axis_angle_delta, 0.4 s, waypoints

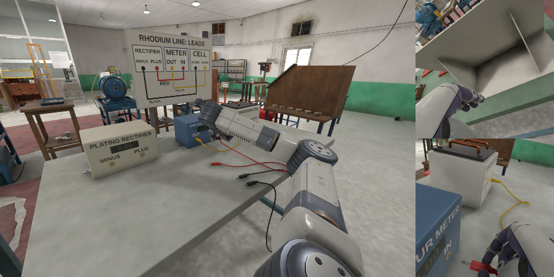R 461 -673 31, 41 -22 -88, -34 -94 8, 1, tips 17 34 106, 19 56 108, 7 45 63, -10 43 56, -22 41 51. L 378 393 177, 0 0 -100, -100 0 0, 96, tips 15 12 123, 21 -106 124, 4 -106 125, -13 -107 122, -28 -104 102. Head -55 23. Camera 103 -76 335, 52 -76 -39, -82 -57 0

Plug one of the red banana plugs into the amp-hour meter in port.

right position: 0.9 -0.4 0.0; rotation: 0.13 -0.21 -0.97 1.1; gripper: 0.0; thumb: 0.1 0.4 -0.2; index: 0.1 -0.4 -0.2; middle: 0.0 0.0 0.1; ring: 0.0 -0.1 0.2; little: 0.0 0.0 0.1
left position: 0.0 0.0 0.0
